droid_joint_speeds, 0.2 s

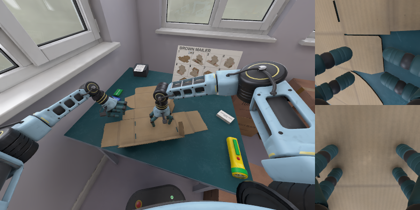R joints 101 25 -118 95 -81 66 154, 469 -86 17, 0 0 -100, -2 100 0, 74, tips 18 -45 131, 19 45 131, -19 45 131, -19 -45 131. L joints 69 36 -74 69 -76 76 106, 549 131 28, -9 -52 -85, 14 84 -53, 32, tips 19 24 109, 19 -24 109, -19 -24 109, -19 24 109. Torso joints 573. Base. Head -9 47. Camera 129 -12 533, 67 -11 -73, -16 -99 0

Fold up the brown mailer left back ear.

[0.00, 0.00, 0.00, 0.00, 0.00, 0.00, 0.00, 0.32, 0.000, 0.000, 0.000, 0.000, 0.000, 0.000, 0.000, 0.000, 0.000, 0.000, 0.000, 0.000, -0.03, -0.04, -0.01, -0.06, -0.01, -0.04, -0.03, 0.71, 0.000, 0.000, 0.000, 0.000, 0.000, 0.000, 0.000, 0.000, 0.000, 0.000, 0.000, 0.000, 0.000, 0.000, 0.000, 0.00, 0.00, 0.00]
